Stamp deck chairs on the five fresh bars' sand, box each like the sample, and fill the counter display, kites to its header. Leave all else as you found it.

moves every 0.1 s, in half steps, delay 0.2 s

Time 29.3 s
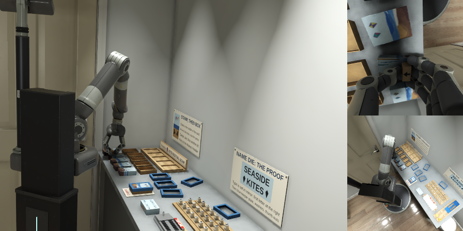C510 R418649738489599500403489479015t500482674i530513675m500520679r470513676e432514667

Rt500504499i500500502
Rr500501501
hold
Rt500506499m500493498
R497540497503498503500i500499502m500492498r500500501
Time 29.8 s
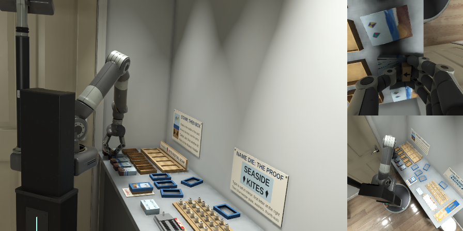C510 R418649738488599502403489479016t500481674i530513674m500520678r470513676e433513666

R497540495505498503500t500507499
hold
hold
R498518499496498501500
R498498499490498499500t500506499i500500502m500493498
R496484499494500500500t500505499r500501500
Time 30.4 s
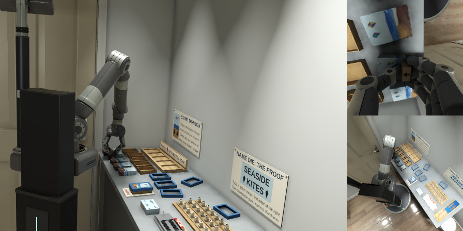C510 R418649738488599503403489479015t500481674i530513674m500520678r470512676e433513665

R496474499t500503499i500501501m500494498r500502500
R496470507500498500500t500501500
R488476520500494500500i500502501m500495499r500503501
R474484543500486500500t500500501
R461492560500480500500i500502501m500496499
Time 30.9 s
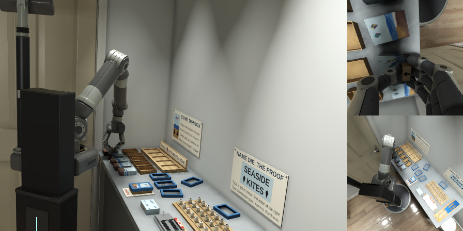C510 R417644739488599498403488478016t500481675i530513676m500521679r470513676e431512665

R457500567500478500500t500500499i500502501m500497499r500502501
R460506566500480500500t500500499i500502501m500498499
R471506548500486500500
R483506526502490501500
R493502511
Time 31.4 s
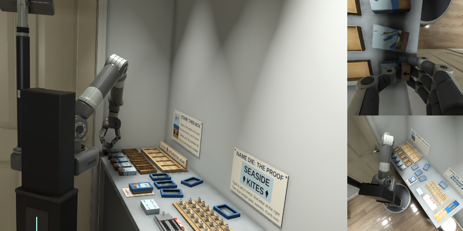C510 R407642754489599495408488462018t500479676i530515677m500520679r470516677e429519676

hold
Rt500501500
R500502500
Ri500501500r500501500
hold
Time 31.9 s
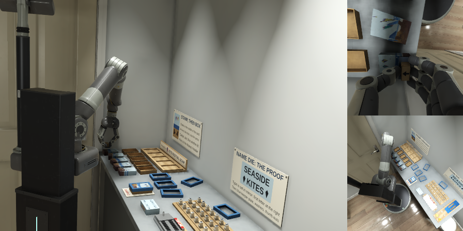C510 R405642758489599495410488458018t500479675i530516678m500520679r470516678e428521679

R500502500
R500508500498496499500
R500514500
R500516500
R501514498
R501514498
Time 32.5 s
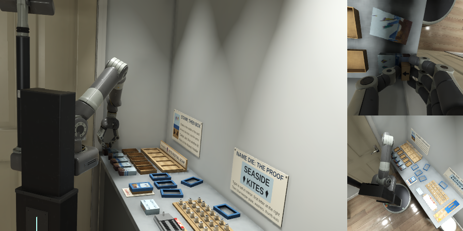C510 R405644758489599494411488457018t500479676i530517678m500520679r470517678e428522680

R500512500
R500508500
R502508501
R500514500
R500518500
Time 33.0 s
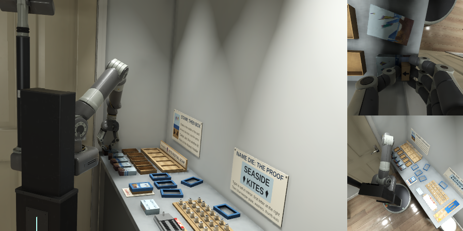C510 R405648758489599494411488457018t500479676i530517678m500520679r470517678e429523681

R498526499496500499500
R498532499494498498500t500501500i500499500m500496499r500499500
R498538499494498498500t500502500m500495499r500498500
R498540499t500504499i500497499m500494498r500497500
Rt500505499r500496500
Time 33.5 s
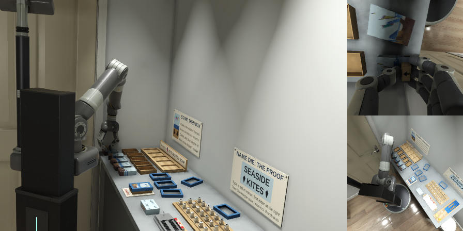C510 R405649758490599494411488457017t500480675i530517677m500520679r470518677e428525683

Rt500506499m500493498
Rt500507499i500496500r500495500
Rt500508498m500492498
R499538498498500501500
R499538496505500503500
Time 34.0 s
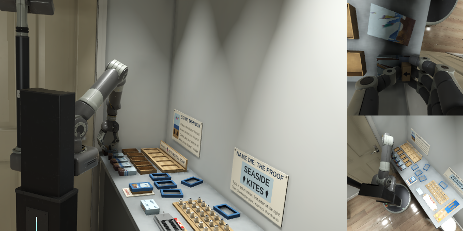C510 R405649758490599494411488456016t500481674i530516677m500520679r470517676e428525683

R499538496509500505500t500505499m500493498
R497538495509500506500i500500501r500500501
R499540496507500506500t500504500i500501502m500494498r500501501
hold
R497540497t500503500
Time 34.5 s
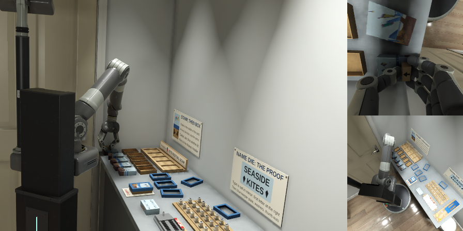C510 R406649758487599500411489457015t500482674i530513675m500520679r470513676e430523680

hold
R497540497501498502500
R497528497498498501500
R498508499490498497500
R496492501490500497500
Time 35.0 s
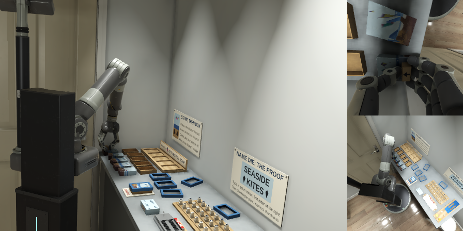C510 R405649758488599500411489456016t500481674i530513675m500520678r470513676e431523679

R496480499t500503500
R502470492t500502500i500501501m500495499r500502501
R508470486t500501500i500502501r500503501
R517474469500498500500t500500499m500496499
R528480443500496500500
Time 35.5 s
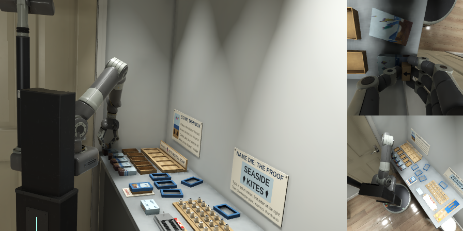C510 R405644757489599495411488457017t500481675i530514677m500521679r470514677e428522680

R540488420500494500500t500500499m500497499r500502501
R548494405499494502500t500500501i500502500
R550500399498494501500m500498499
R550506399498494499500t500501500i500502501
R546508407498494499500m500498499
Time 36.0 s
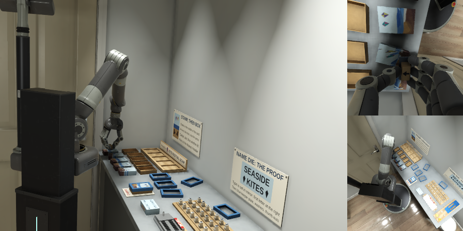C510 R415640737489599495413488453018t500479676i530515677m500520679r470516678e431512665

R538510421
R530510442498498499500
R520508464500498500500
R510504480t500501500
R502502492498498499500r500501500
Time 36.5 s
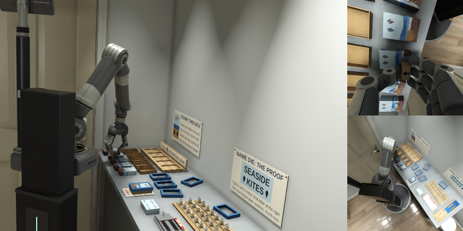C510 R426642716490599494415488449018t500479676i530517678m500520679r470516678e432504650

R500500500t500501500
R500500500498500499500t500500499
hold
R502502501500502500500
R501508502500506500500t500501500
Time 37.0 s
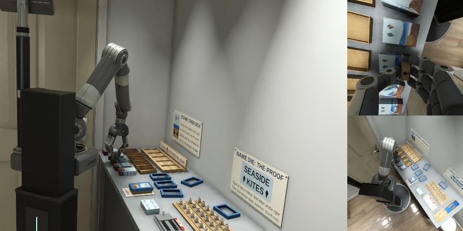C510 R426643714490599493415488449018t500479676i530517678m500520679r470517678e432504649

R499514502500508500500t500503500i500499500m500497500r500499500
R499516502t500505499
R500514500
R500514500t500503499m500497499
R500512500t500501500
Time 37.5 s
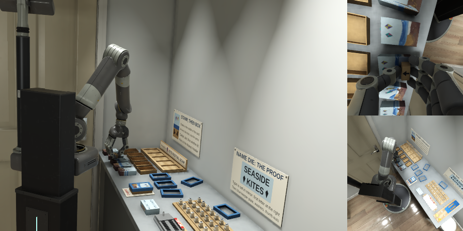C510 R427646714489599494413488452017t500480676i530516678m500520679r470516678e433505650

R500506500
R500508500
R500514500t500501500
R500518500
R500526500496500499500m500497499r500501500
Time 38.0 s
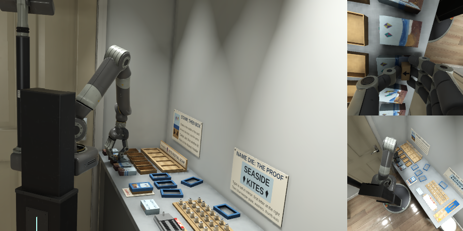C510 R427648714490599494413488452017t500480676i530516678m500520679r470516678e434506652

R500534500
R498538499496500499500t500499501
R498540499496500499500t500499501i500499500r500499501
Rt500501500i500498500m500495498r500498501
Rt500502500i500497500m500494498r500497501
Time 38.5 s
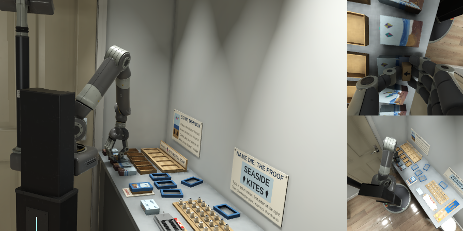C510 R427649715491599493413488453017t500481675i530517678m500521679r470518677e434507654

Rt500504500m500493498r500496501
Rt500506499i500496499m500492498r500495500
R499538498500500500500
R499538496507500504500
R499538496511500507500t500506499i500496500
R499538496509500506500
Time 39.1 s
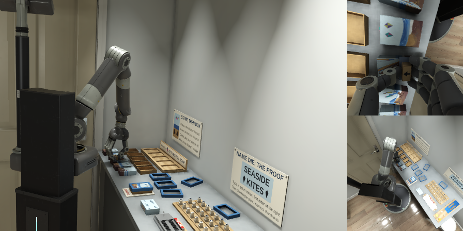C510 R427649715490599494413488452016t500481674i530517676m500520679r470517676e434507653

R499538496507498506500
hold
hold
R498518499496498499500
R496498501489498495500
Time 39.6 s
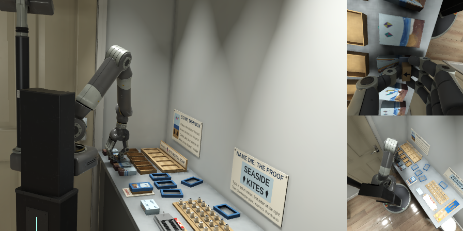C510 R427649714487599500413489452016t500482674i530516675m500520679r470514676e436507649

R496486501t500505499i500498501
R499476498500500500500t500503499i500500501m500493498r500501501
R505472489t500502499i500502501m500494498r500502501
R509474482500502500500t500501500m500495498
R515482460500504500500t500501500r500502501
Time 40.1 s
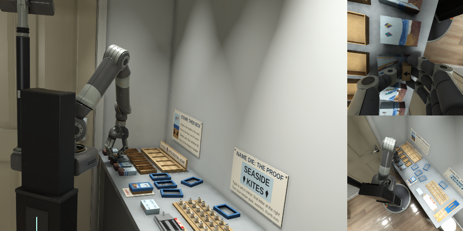C510 R427646714490599494413488452016t500482675i530514677m500521679r470513677e433505650

R523490436500506500500t500499500r500502501
R526498428499506502500i500502501m500496499r500502501
R524504434499506502500
R519508453
R512506472498502499500t500501500m500498499
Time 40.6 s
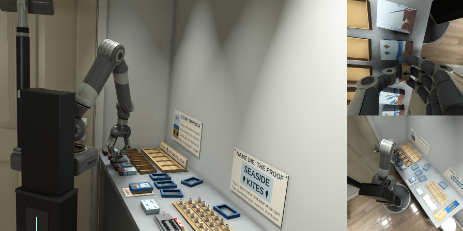C510 R431641701489599495411488456017t500479676i530515677m500520679r470515677e428500640

R506504487498502499500r500501500
hold
Rr500501500
Rm500497499
hold
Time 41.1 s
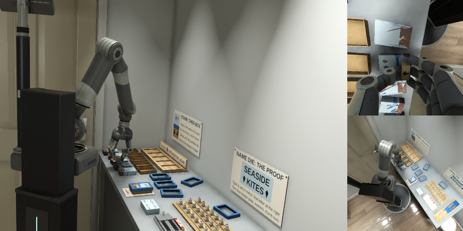C510 R434643694489599495410488458018t500479676i530516678m500520679r470516678e427498636

R500506500
R500512500500498500500
R499514502
R499514502
R500514500
R501514498
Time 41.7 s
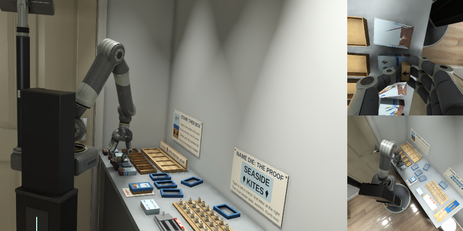C510 R434645694489599494411487457018t500479676i530516678m500520679r470516678e429499637

R500510500
R500506500
R500510500
R498514499
R498520499499500498500
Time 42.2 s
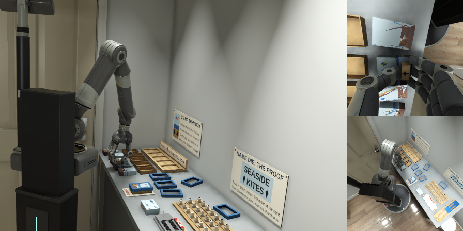C510 R434648694489599494410487457018t500479676i530516678m500520679r470516678e431501639

R498528499497500497500
R498532499496500499500
R498536499496500501500t500502500i500499500m500496499r500499501
R498536499496500501500t500504500i500498500m500495499r500498501
Rt500505499i500497499m500493498r500496500
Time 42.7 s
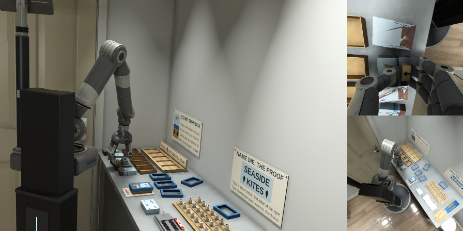C510 R434649694491599494410489457017t500480675i530517677m500520679r470517677e431501641

Rt500506499i500496500
hold
Rt500507499i500496500m500492498r500495501
R497536497503500503500
R499536496511500507500
R499536496511500507500r500496500
R499536496509500506500t500506499m500493498
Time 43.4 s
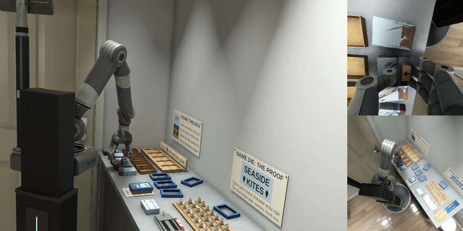C510 R434649694490599495410489457016t500481674i530516677m500520679r470516676e432501640

Rt500504499i500500502m500493498r500501500
R497536497t500503500r500501501
Ri500501503m500494499
hold
R497532497m500494498
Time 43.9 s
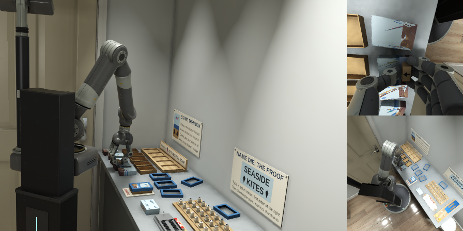C510 R435649694488599500410489457015t500482674i530513674m500520679r470513676e433501637

R496516499496498501500
R494498500490498497500
R496484501494500498500t500502500i500502502r500502501
R499476498t500502500i500502501m500495499r500503501
R503478497499506502500t500501500
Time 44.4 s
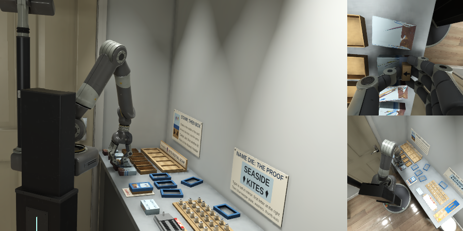C510 R434648694490599495410488457016t500481675i530513677m500520679r470513677e431501639

R506484500499516502500m500496499
R511490499500530500500t500500499i500502501r500502501
R516494494500546500500t500500499m500497499
R520496493500558500500i500502501
R524498494500564500500t500500501
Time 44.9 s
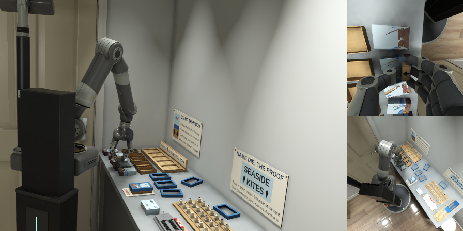C510 R436643694488599496404488474017t500480675i530514677m500520679r470515678e427498636

R523498492500566500500r500501500
R521498491500568500500
R521498491500568500500t500501500i500501500r500501500
R521500491501566498500
R521500491501566498500i500501500
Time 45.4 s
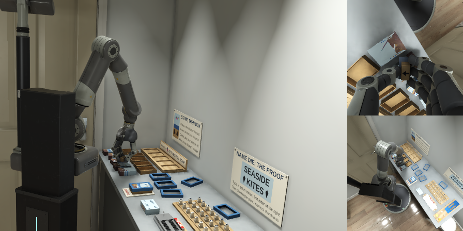C510 R442642692488599504407488536018t500479676i530515678m500520679r470516678e423496634

R519500491500568500500
R519500491500568500500
R519498491500566500500
R517498490500566500500
R516500488500568500500
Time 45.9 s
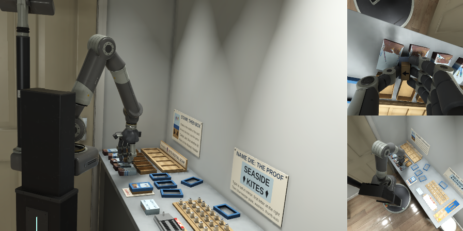C510 R448642690494599510448488585018t500479676i530516678m500520679r470516678e419495633

R518502488501568498500
R515500490501568498500
R513500489500568500500
R516500488500566500500
R516502488500568500500
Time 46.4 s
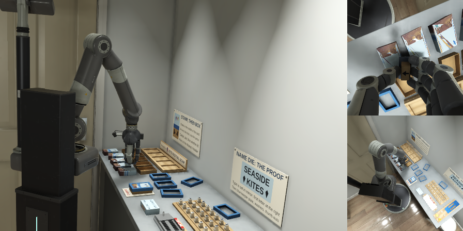C510 R452642686502599512510488599018t500479676i530516678m500520679r470516678e414493633

R516502488500568500500
R514500487500568500500
R514500487500568500500
R514502487500568500500
R512502487500568500500
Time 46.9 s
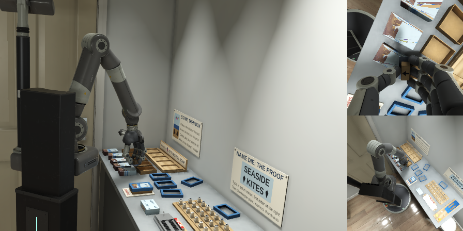C510 R457642683508599509568488572018t500479676i530516678m500520679r470516678e411493635

R512502485498568499500
R512502485498568499500
R512502487500568500500
R512502487501568498500
R510502484501568498500e504502507
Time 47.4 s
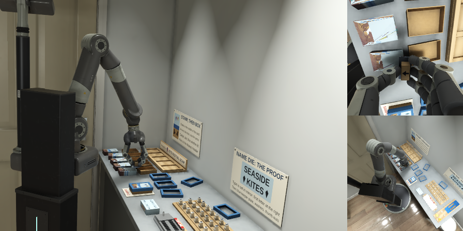C510 R461643679512599502598488515018t500479676i530516678m500520679r470516678e410493638

R510502484500568500500
R513502483500568500500
R510502484500568500500
R509502484500568500500
R509502482500566500500
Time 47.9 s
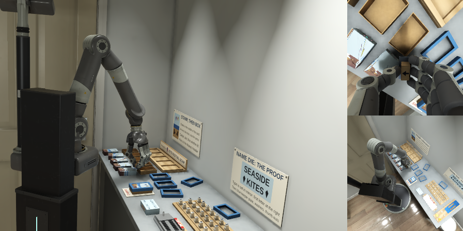C510 R464643674511599494587488452018t500479676i530516678m500520679r470516678e411494641

R509504482500566500500
R509504482498568499500
R510504480498568499500
R510504480500568500500
R508502479500568500500
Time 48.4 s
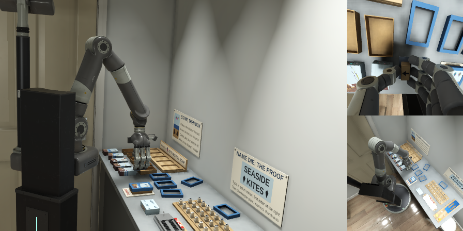C510 R466644669505599489539488409018t500479676i530516678m500520679r470516678e413496645

R508502479500566500500
R506504479500566500500
R506506477500568500500
R506506477500566500500
R506504477500566500500
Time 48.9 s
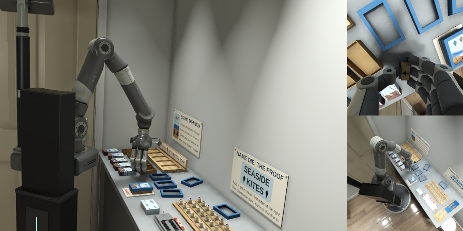C510 R468645663497599488475488404018t500479676i530516678m500520679r470516678e415497648

R504504476500566500500e513504499
R504506476500566500500
R504506478500556500500
R503504482500546500500
R501508488500534500500
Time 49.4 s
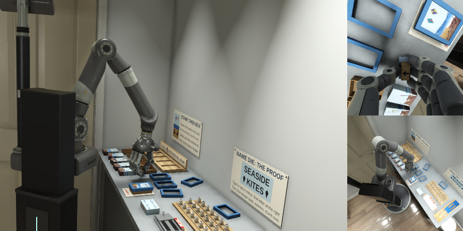C510 R469647657491599493423488437018t500479676i530516678m500520679r470516678e418498649

R501514490500524500500
R500518494498512499500
R498518499
R499516502
R500514500
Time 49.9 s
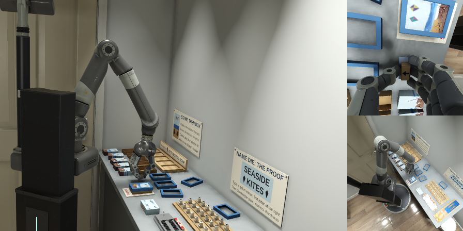C510 R469650654489599494410488458018t500479676i530516678m500520679r470516678e420500651

R500508500
hold
hold
R500506500
R500512500
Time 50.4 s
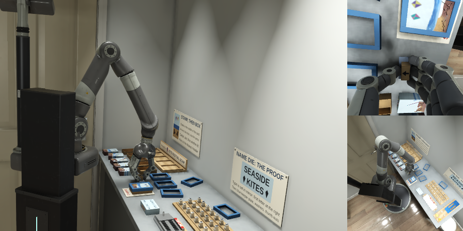C510 R469652654489599494410488458018t500479676i530516678m500520679r470516678e422501653

R500512500t500501500m500499500
R500506500t500499500i500501500m500501500r500501500
R500502500502502501500t500497500i500502500m500502500r500503500
Rt500496500i500504500m500504500r500504500
R500500500500500500500t500494500i500505500m500505500r500505500
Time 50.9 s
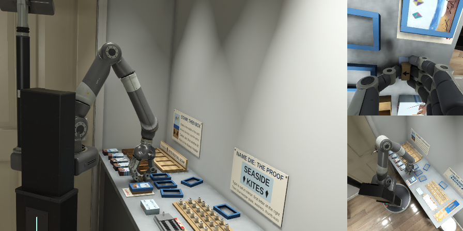C510 R469654654489599495410488458019t500479676i530517678m500521679r470517678e424502654

Rt500490500i500508500m500506499r500508500
Rt500491500m500504499
Rt500492500i500505500m500502499
R500500500
R500490500500498500500
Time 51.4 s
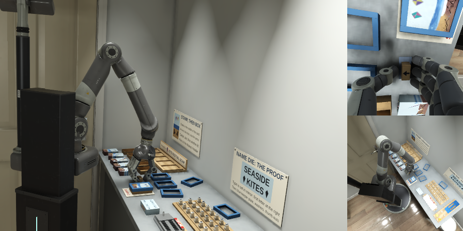C510 R469654654489599495410488458033t500471676i530525678m500527678r470525678e424502654

R499478502500494500500m500499500
R494468509500482500500t500502500
R487466517500466500500t500497500i500507500m500506500r500507500
R481470524501452498500t500489500i500515500m500515500r500515500
R480478528501442498500t500480500i500522500m500522500r500522500
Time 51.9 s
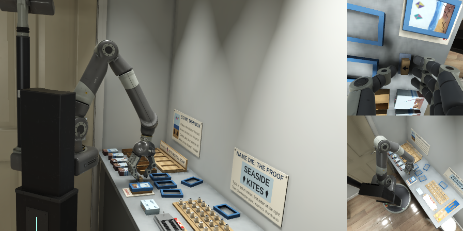C510 R468649655490599494415488449036t500468676i530527678m500527678r470527678e420500651

R480484530501436498500t500475500i500525500m500526500r500526500
R479488532502434501500t500480500i500519500m500520500r500520500
R477492531502436501500t500487500
R477494531502436499500i500505500
R477496531502436499500
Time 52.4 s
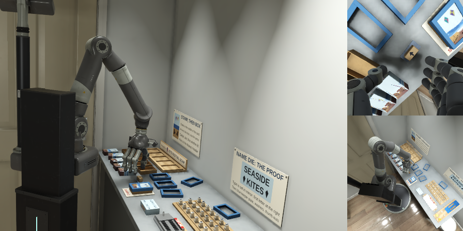C510 R463644663496600491457490410091t500443676i530556678m500557678r470557678e412496646

R477496531502436501500
R480498530502436501500
R480498530502436501500
R478500529502436501500
R477500531503438503500
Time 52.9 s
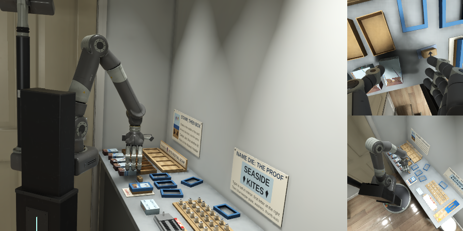C510 R457643672502600492518492402097t500439676i530559678m500559678r470559678e408494644

R479500532503438503500
R480502530502436501500
R478502529502436501500
R478502529501436502500
R480504530501436502500
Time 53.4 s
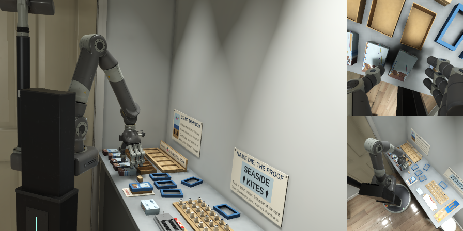C510 R451643680505600496572494431097t500439676i530559678m500559678r470559678e407494643

R480504530501436502500
R480504530501436502500
R480504530501436502500e514504502
R480506530501436504500
R480506530501438504500
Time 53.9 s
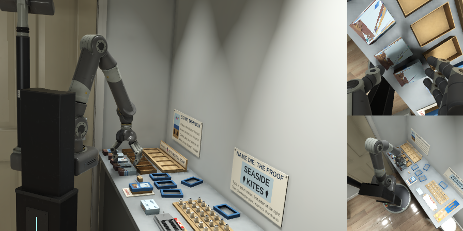C510 R445644689504600499599496487097t500439676i530559678m500559678r470559678e407494644

R481506526499446502500
R486504521500454500500
R490502516501468502500
R494502509499482502500
R497502503500492500500
